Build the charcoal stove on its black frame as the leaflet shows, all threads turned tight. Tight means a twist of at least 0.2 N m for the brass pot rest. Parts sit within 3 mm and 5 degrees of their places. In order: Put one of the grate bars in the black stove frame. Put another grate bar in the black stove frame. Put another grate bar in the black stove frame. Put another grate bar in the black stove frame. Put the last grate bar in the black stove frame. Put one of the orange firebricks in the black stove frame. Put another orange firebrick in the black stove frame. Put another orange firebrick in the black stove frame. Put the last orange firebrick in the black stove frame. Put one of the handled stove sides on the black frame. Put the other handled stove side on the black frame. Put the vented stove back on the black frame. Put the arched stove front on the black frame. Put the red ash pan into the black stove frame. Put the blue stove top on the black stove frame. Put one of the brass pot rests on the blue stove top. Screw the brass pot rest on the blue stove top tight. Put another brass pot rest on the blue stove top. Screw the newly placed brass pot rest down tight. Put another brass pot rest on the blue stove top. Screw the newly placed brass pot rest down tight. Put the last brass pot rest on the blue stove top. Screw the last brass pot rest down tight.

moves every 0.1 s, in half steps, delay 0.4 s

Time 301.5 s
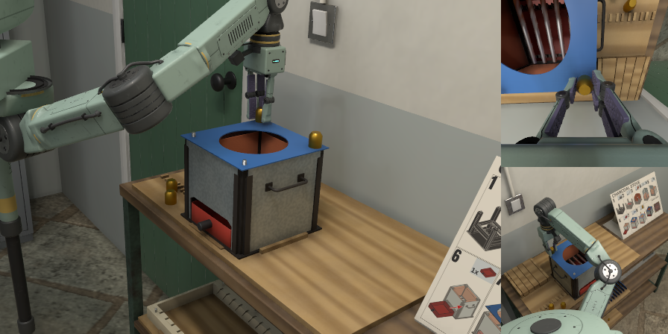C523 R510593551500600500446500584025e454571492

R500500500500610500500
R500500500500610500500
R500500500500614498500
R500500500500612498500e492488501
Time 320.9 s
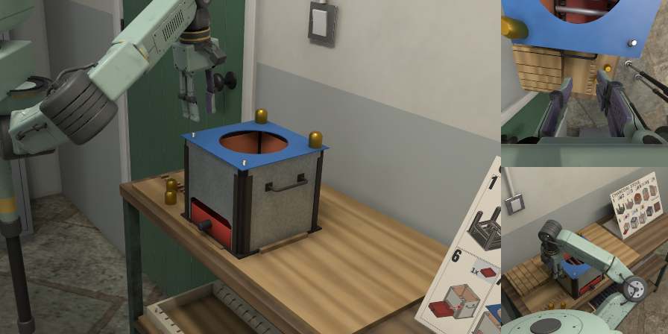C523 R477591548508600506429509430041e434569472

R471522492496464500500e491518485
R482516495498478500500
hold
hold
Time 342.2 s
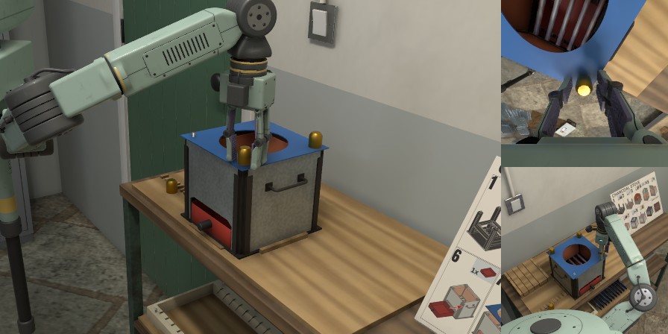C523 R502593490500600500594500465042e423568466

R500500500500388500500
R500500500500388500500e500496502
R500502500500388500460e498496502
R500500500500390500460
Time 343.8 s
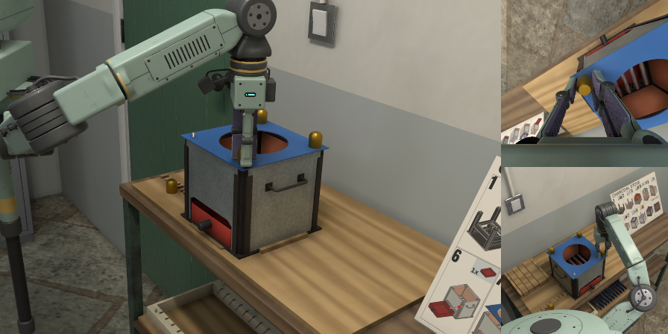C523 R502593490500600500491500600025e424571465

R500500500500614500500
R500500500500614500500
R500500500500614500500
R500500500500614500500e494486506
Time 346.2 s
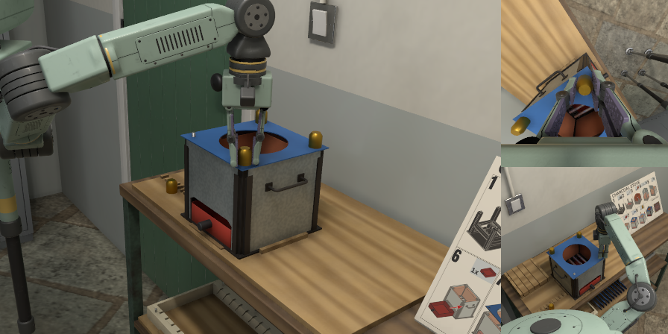C523 R502593490501600500400500509025e418560468

R500500500500524500500
R500500502500504500500
hold
hold
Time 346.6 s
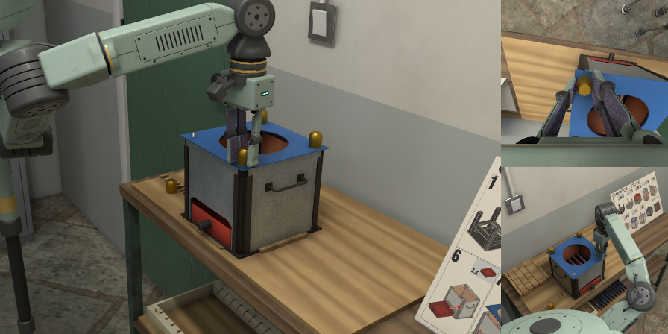C523 R502593490500600500434500575027e418558469

R500500500500454500509e509520491
R500500500500410500500
R500502500500390500500
R500500500500388500500
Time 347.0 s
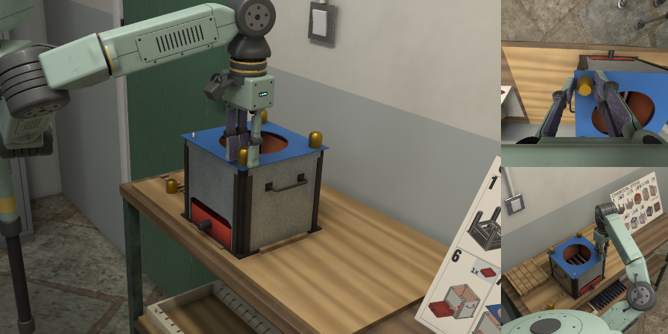C523 R502593490500600500438500578033e418559469

R500500500500386500500
R500500500500386500500
R500500500500390500500e508514497
R500500500500390500500e502504500
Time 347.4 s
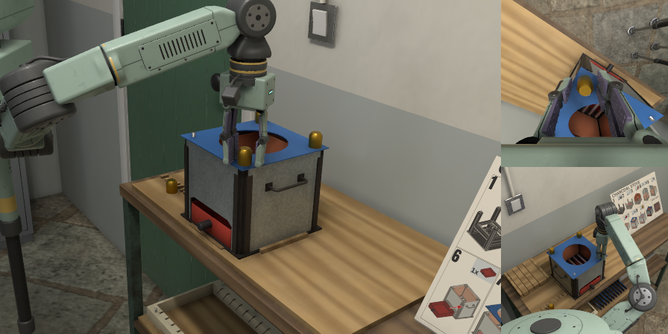C523 R502593490500600500404500529042e420563467

R500500500500388500500
R500500500500388500500e500498500
R500502500500386500500
R498500500500388500500e496494502
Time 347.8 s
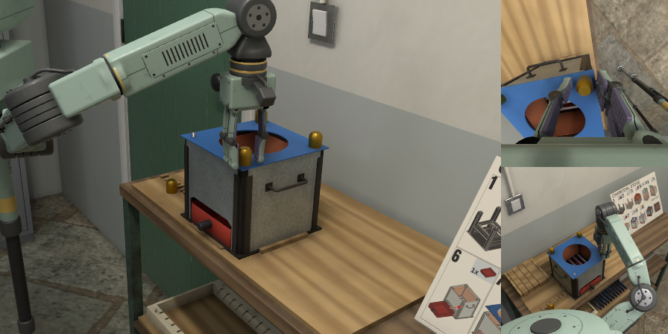C523 R502593490500600500414500449042e422568465

R500500500500388500500e496494502
R500498500500388500500
R500500500500388500500e500500500
R502502500500388500500
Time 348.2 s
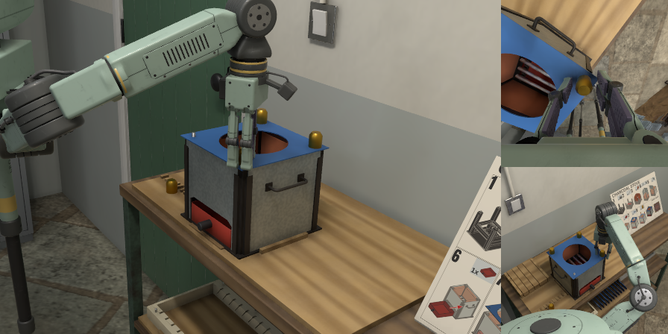C523 R501593490500600500478500402042e423569465

R500500500500390500500e496494500
R500500500502388500500e496494500
R500500500500388500500
R500500500500388500500e498500500
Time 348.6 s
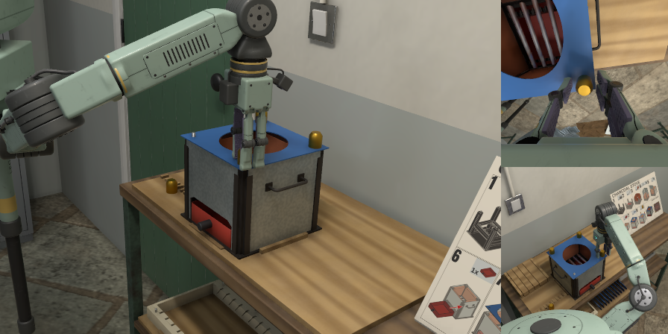C523 R502594490500600500556500417042e423569466

R500500500500388500500
R498498498500388500500e500504498
R500500500500388500500e498498500
R502500500500388500500
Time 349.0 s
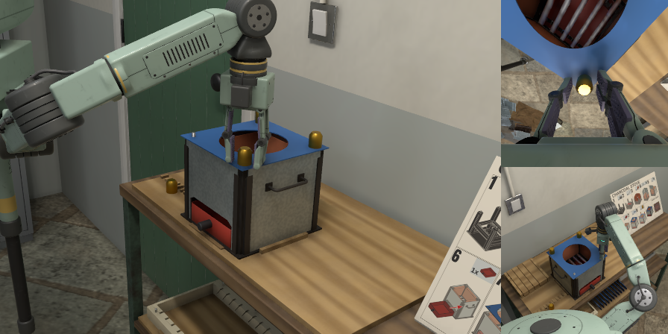C523 R502593490500600500599500483042e423569466

R500500500500390500500e496494502
R500502500500390500460e496494500
R500500500500388500460
R500500502500396500460
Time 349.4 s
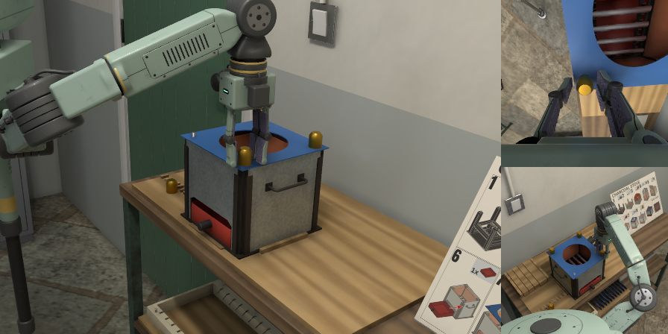C523 R501593490500600500580500560042e423569465

R500502500500436500500
R500500500500472500500
hold
hold
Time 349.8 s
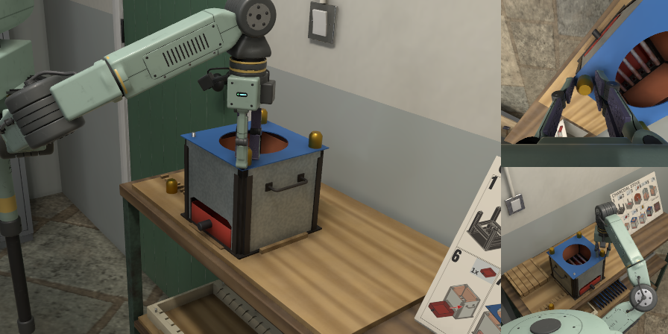C523 R502593490500600500512500599031e423569465

hold
hold
R500500500500546500500
R500500500500592500500
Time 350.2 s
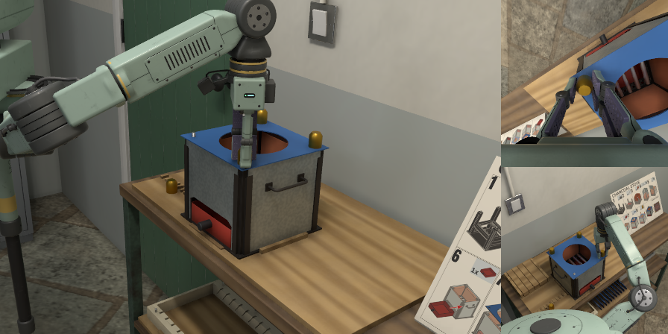C523 R502594490500600500491500600025e424571465

R500500500500612500500
R500500500500610500500e484470507
R500500500500612500500
R500500500500612500500
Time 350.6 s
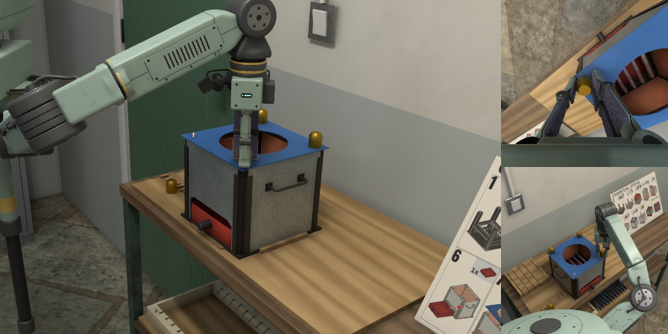C523 R502594490500600500513500599025e424571465

R500500500500612500500
R502500500500610500500
R502500500500612500500e491480509
R502500500500614500500e494488506
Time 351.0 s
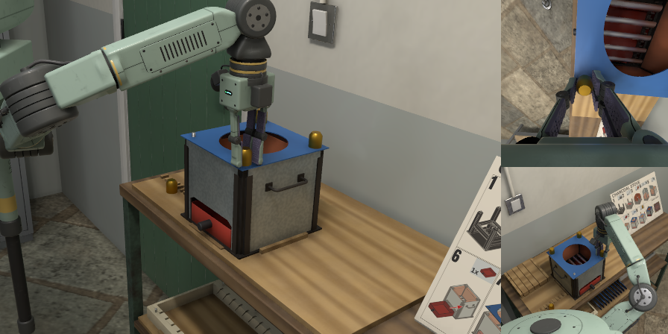C523 R501594490500600500581500559025e421565466

R502500500500610500500e500500500
R502500500500610500500e500500500
R502500500500612500500e502502500
R502500498500612500500e502502500
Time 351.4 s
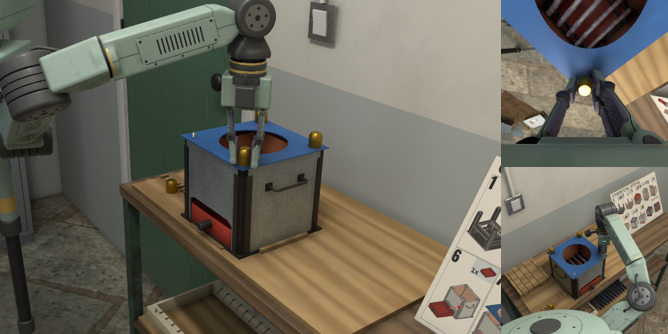C523 R501594490500600500598500481025e418560468

R502500498500614500500e502504498
R502500498500610500500e502500500
R500500498500610500500e502502500
R500500498500610500500e502500500
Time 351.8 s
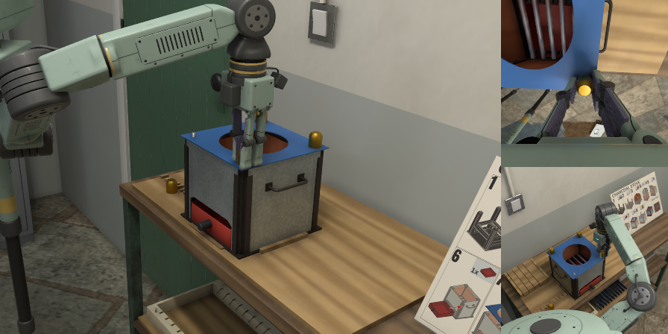C523 R501594490500600500554500416024e418559468

R500500498500612500500e500494502
R500500498500612500500e502498502
R500500498500614502500e502498502
R500500498500612502500e504504500
